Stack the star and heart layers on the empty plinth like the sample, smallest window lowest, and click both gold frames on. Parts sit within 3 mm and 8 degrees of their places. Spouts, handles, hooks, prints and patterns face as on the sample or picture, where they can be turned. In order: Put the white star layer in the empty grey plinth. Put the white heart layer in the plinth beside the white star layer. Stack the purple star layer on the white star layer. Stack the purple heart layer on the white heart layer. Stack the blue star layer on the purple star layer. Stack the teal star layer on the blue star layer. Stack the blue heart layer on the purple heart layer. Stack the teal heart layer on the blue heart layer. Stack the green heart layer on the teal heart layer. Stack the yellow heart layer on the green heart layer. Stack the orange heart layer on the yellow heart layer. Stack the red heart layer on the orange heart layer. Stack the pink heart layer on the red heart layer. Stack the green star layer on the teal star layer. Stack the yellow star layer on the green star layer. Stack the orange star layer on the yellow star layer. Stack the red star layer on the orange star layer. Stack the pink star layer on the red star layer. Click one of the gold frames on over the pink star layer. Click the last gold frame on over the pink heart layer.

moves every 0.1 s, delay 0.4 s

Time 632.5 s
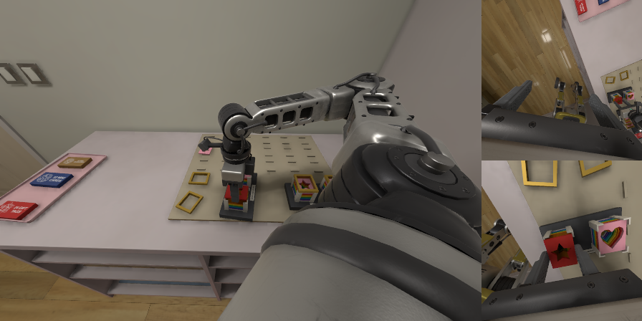C540 R497590325500600499514501599050e566529342 L382494260500600500563500577110e419473208 E450540

R501507500
R500507500
R500508500
R500509500
R500507500
R500504500
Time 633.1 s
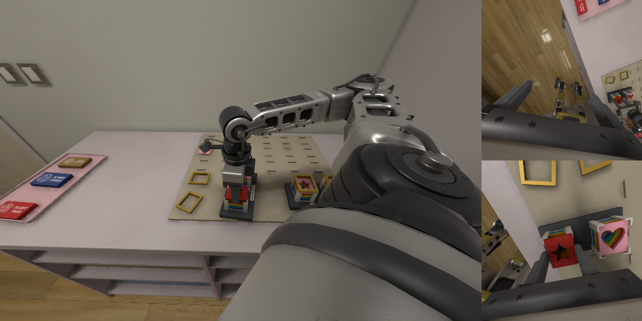C540 R497592326500600499515501599050e567529341 L382494260500600500563500577110e419473208 E450540

R500502500
hold
hold
R500502500500499500515
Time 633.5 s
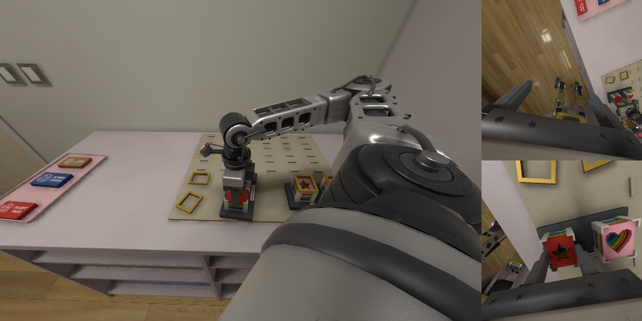C540 R497595326500600499514501599050e566530342 L382494260500600500563500577110e419473208 E450540

hold
hold
hold
R500499500
hold
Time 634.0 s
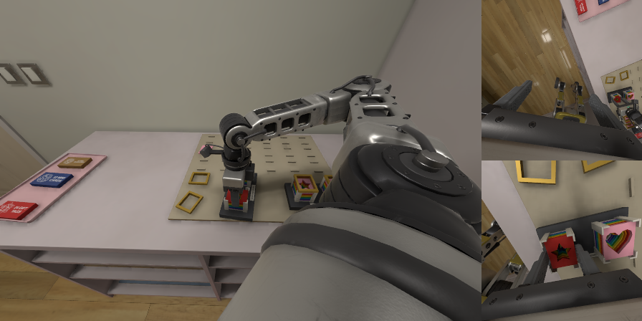C540 R497595326500600500514500599065e566530342 L382494260500600500563500577110e419473208 E450540

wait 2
R500485501500501500500
R498472505500504501500
R490472519500514502500
R482481534501523502500
R476491544501528502500
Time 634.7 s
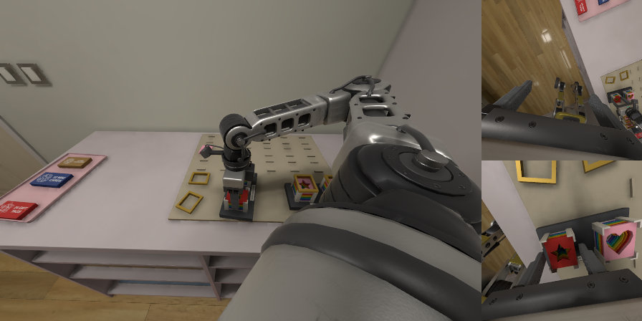C540 R497595326500600500514500599065e566530342 L382494260500600500563500577110e419473208 E450540

R475499547501529502500
R475502548502529502500
R475503549503529502500e477496508
R475506549503529502500e475495508
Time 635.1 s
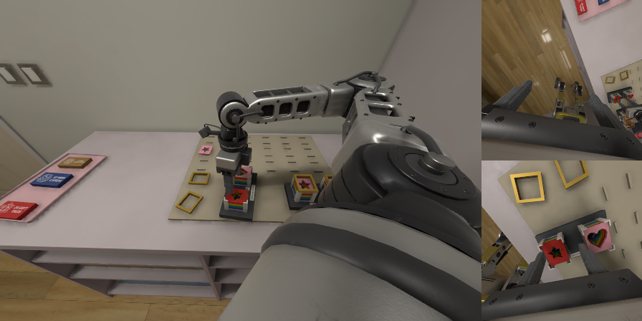C540 R493585333498600500532500595065e565528342 L382494260500600500563500577110e419473208 E450540

R475508550503529502500
R476511549503529502500
R476513548504529502500
R476514548504528501500
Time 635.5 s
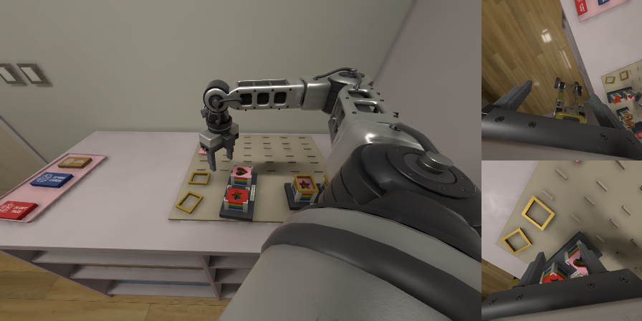C540 R482585353496600503568500573065e556527346 L382494260500600500563500577110e419473208 E450540

R476515548504528501500
R478515546504528500500
R479515544504526500500
R483516534503519500500
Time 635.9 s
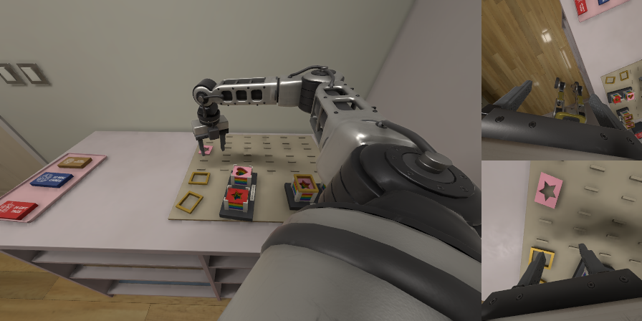C540 R471589374496600509593500538065e542527349 L382494260500600500563500577110e419473208 E450540

R489519522502512500500
R495514511502506500500
R498507505
R500502501
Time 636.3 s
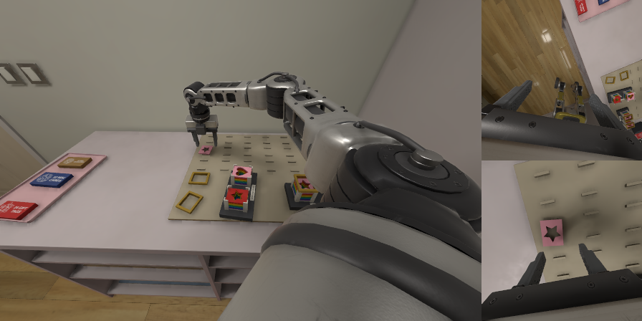C540 R462595393501599514600500498065e522531348 L382494260500600500563500577110e419473208 E450540

hold
R500501500
hold
hold
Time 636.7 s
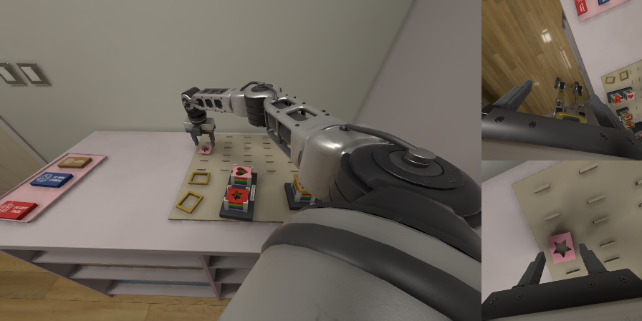C540 R458600399502599515599500486065e513534346 L382494260500600500563500577110e419473208 E450540

R500505500
R500510500
R500514500
R499513499
R500509499
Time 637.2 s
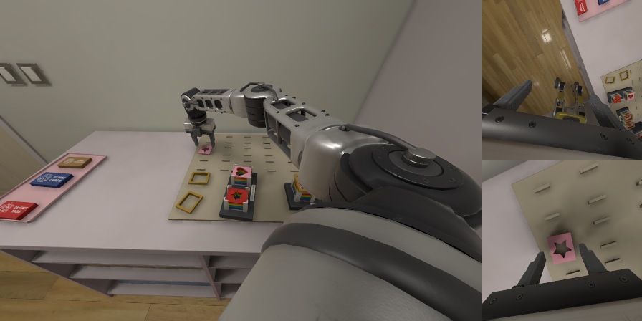C540 R458601399502599516599500487065e513535346 L382494260500600500563500577110e419473208 E450540

R500503500
hold
R500500500500500500482
hold
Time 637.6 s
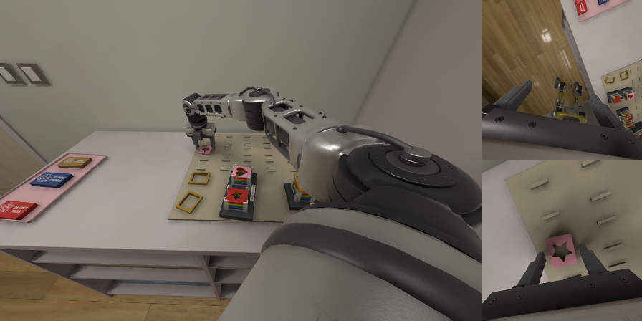C540 R458606399502599515599500487065e512537345 L382494260500600500563500577110e419473208 E450540

hold
hold
hold
R500500500500500500496
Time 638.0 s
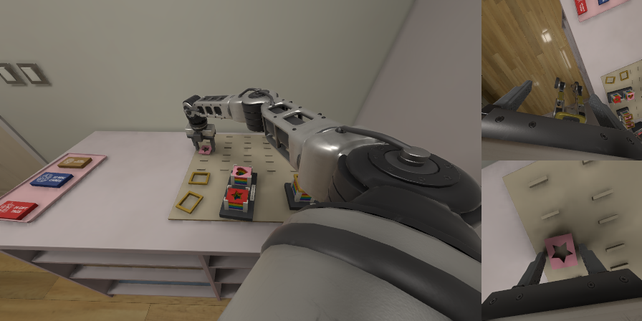C540 R458606399502599516599500487053e512537345 L382494260500600500563500577110e419473208 E450540

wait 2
R504487493500505500500
R509474484500512500500
R516470470500521500500
R522476457499528500500
R525479451499531500500e541483503
R526480450499532500500
